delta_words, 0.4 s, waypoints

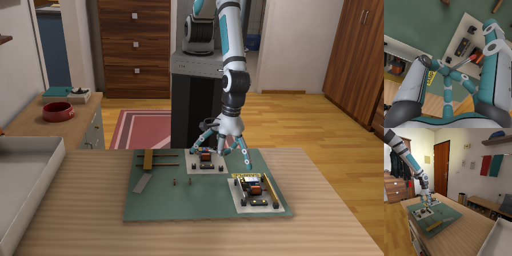R 126 540 857, -7 100 -5, 39 7 92, 5, tips 0 -10 132, 95 -31 142, 7 9 134, -6 9 133, -96 -31 142. Base. Camera 618, 2 46 89, 100 -4 0

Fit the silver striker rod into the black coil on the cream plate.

R right 36 down 42 away 67 tipaway 1 ccw 26 tipleft 1 close 5t500503497i500500500m497497497r503496497l500500500 B500500500
